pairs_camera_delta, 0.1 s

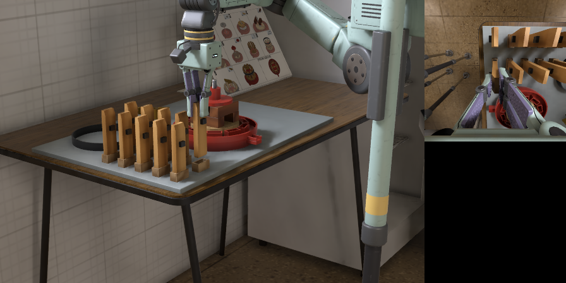R -28 -73 1551, 0 95 30, -80 -18 57, 11. Camera 554, -1 -95 -30

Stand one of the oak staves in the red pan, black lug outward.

position x=+3 y=-50 z=+0 rotation rx=+0.0 ry=-4.1 rz=-1.8 grip=-11
